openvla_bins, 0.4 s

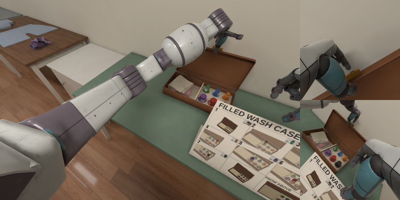R 398 14 380, 1 62 79, 19 -77 60, 43, tips 22 14 153, 22 101 154, 9 54 93. L 402 -314 744, 19 39 90, -51 82 -25, 26, tips 21 -26 153, 22 -91 155, 9 -55 92. Base. Head 22 49. Camera 652, 0 -65 -76

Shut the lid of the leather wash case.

128 128 128 128 128 128 91 128 128 128 128 128 128 128 128 128 114 146 114 128 128 128 54 128 128 128 128 128 128 128 128 128 128 128 128 128 128
